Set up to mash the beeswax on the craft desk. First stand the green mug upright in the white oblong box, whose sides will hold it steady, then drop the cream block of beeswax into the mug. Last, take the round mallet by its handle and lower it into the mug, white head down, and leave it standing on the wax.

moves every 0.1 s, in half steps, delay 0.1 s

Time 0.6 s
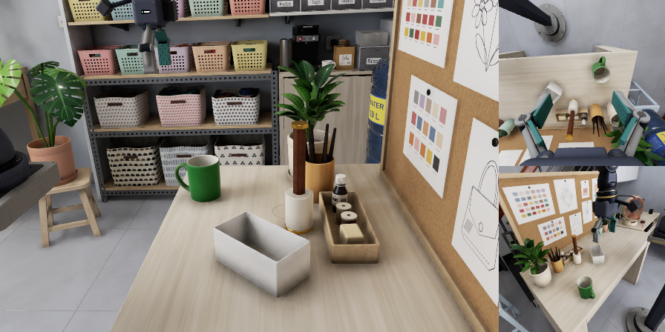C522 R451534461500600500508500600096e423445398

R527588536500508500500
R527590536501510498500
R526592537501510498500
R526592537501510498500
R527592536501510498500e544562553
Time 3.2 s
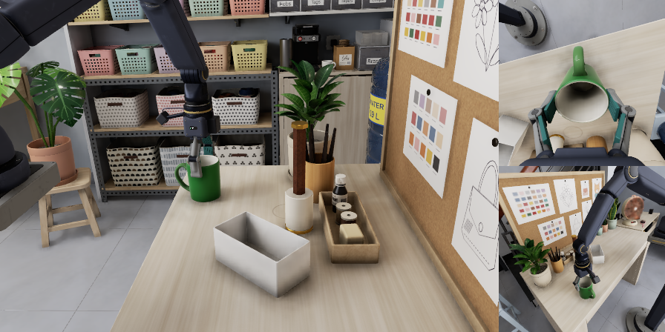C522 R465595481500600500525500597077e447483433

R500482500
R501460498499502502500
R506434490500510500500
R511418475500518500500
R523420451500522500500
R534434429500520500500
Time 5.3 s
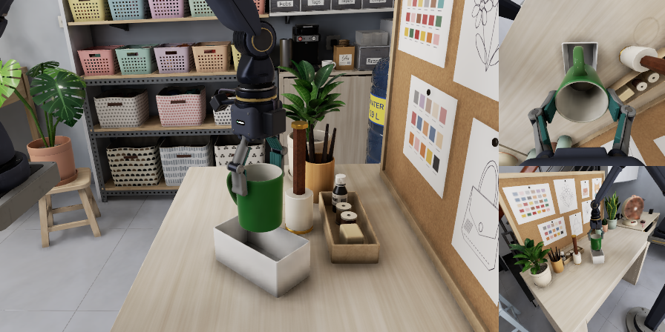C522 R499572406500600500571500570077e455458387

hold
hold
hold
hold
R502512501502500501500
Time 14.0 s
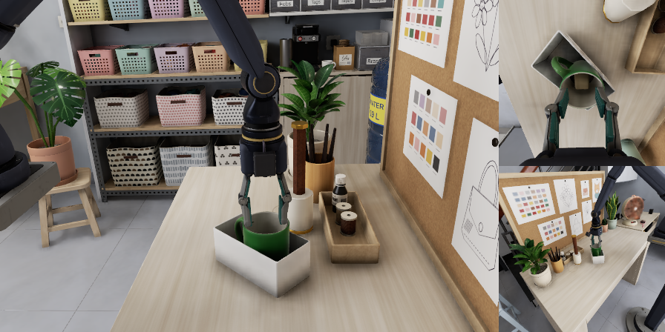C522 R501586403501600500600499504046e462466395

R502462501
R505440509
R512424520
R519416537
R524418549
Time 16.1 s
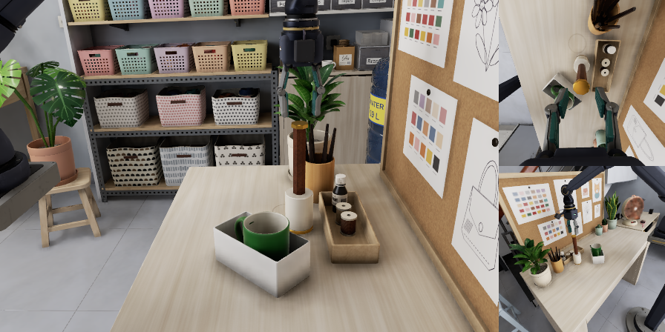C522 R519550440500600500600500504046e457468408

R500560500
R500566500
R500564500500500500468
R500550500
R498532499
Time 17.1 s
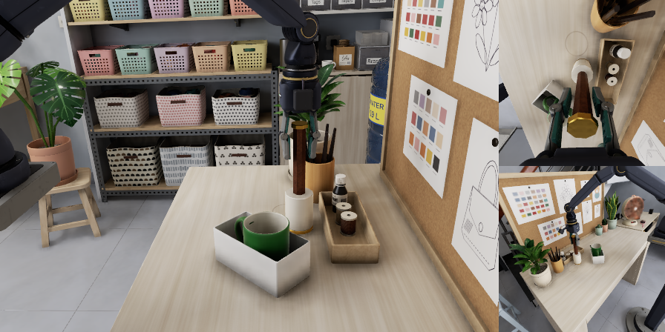C522 R519571440500600500600500504032e462476411

hold
R500482500
R500460500
R501430498
R496408492e478458476
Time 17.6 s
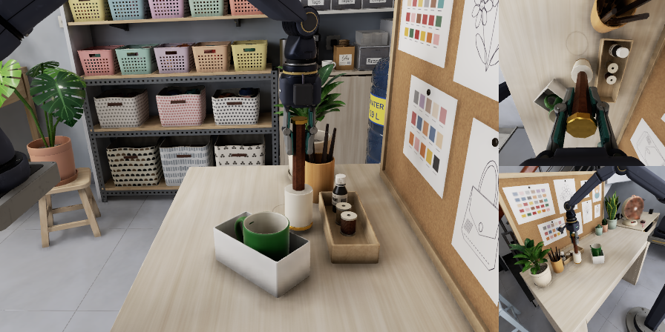C522 R519567440500600500600500504025e461474410

R490398481
R484404466
R474422447
R464442428
R457466414
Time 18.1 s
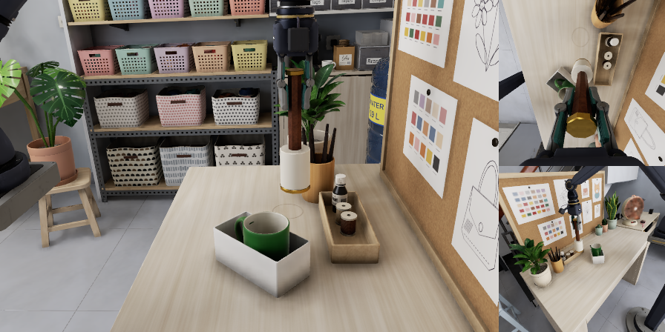C522 R515543432500600500600500504025e452460402

R455486407
R457500409
R459506418
R468508439
R479508459
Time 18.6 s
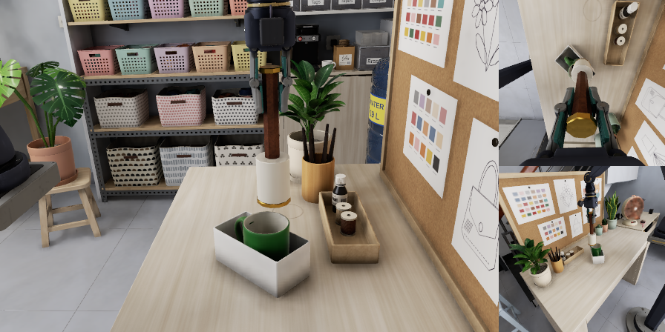C522 R503540408500600500600500504025e440448390

R491504479
hold
hold
R502512501
R502528501
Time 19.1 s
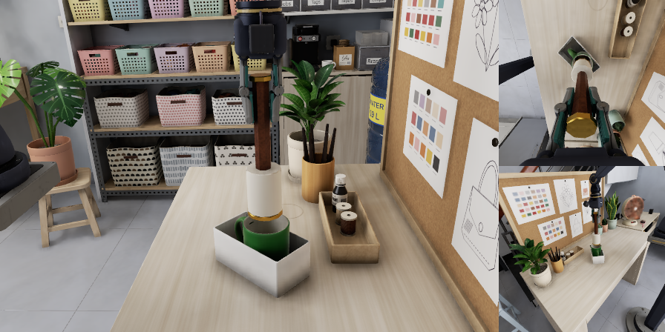C522 R501541403500600500600500504025e438447388

R499540502
R499546502
R500546500
R498544499
R500532500
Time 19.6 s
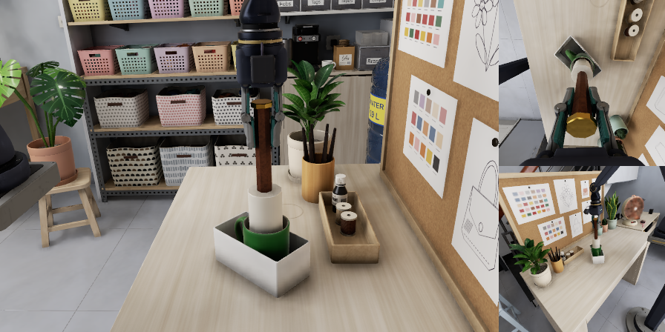C522 R501552403500600500600500504025e443450390

R500522500500500500515
R500510500
hold
R500500500
hold
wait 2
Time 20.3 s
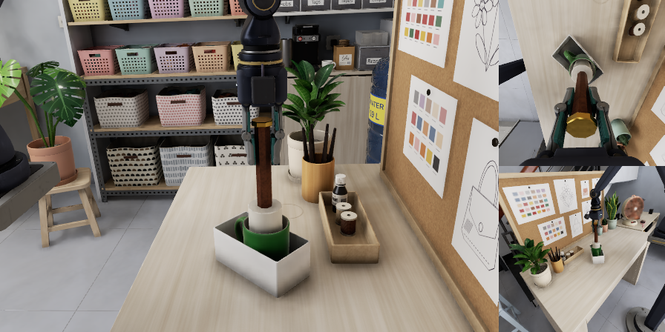C522 R501558403500600500600500504025e446452391

hold
hold
hold
hold
hold
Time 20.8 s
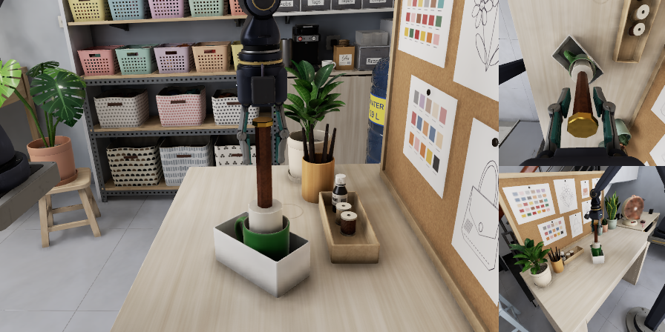C522 R501558403500600500600500504040e446452391

hold
hold
R500486500500500500518
R500470500500500500531
R500450500
R500432500500500500540
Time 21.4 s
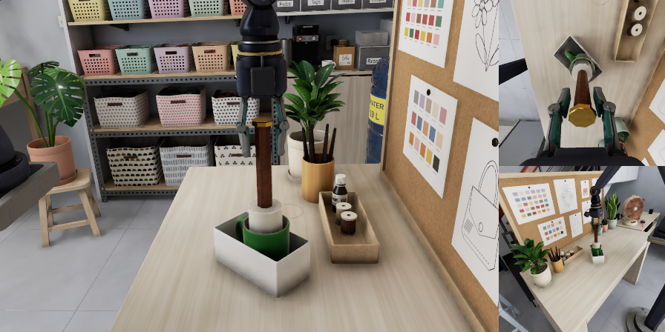C522 R501553403500600500600500504040e444451390

R500420500
R500416500499500502540
R502418501499500502540
R500428500500500500540
R500448500500500500540
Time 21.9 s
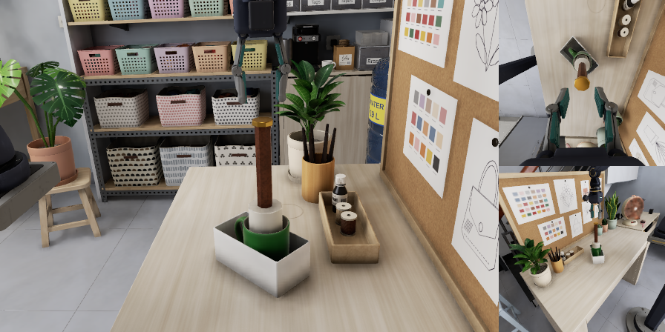C522 R501532403500600500600500504048e435446387

R500468500500500500538
R500484500
hold
hold
hold
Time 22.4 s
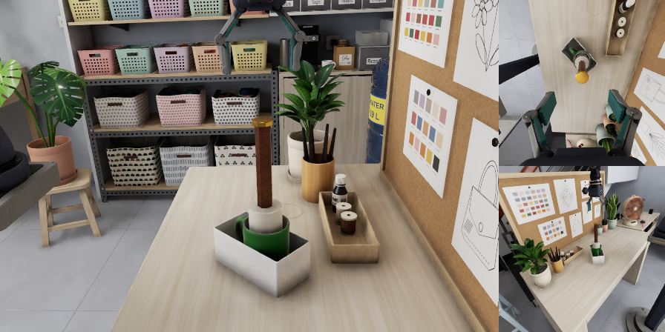C522 R501525403500600500600500504089e432444386

hold
hold
hold
hold
hold
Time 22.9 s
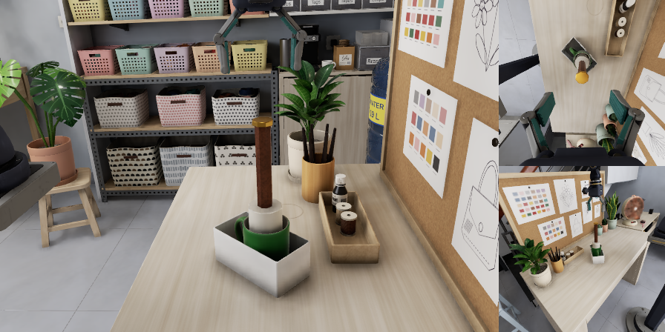C522 R501525403500600500600500504090e432444386

hold
hold
hold
hold
hold
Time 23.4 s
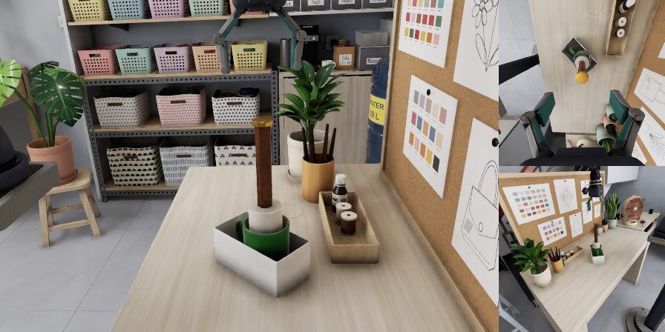C522 R501525403500600500600500504090e432444386

done
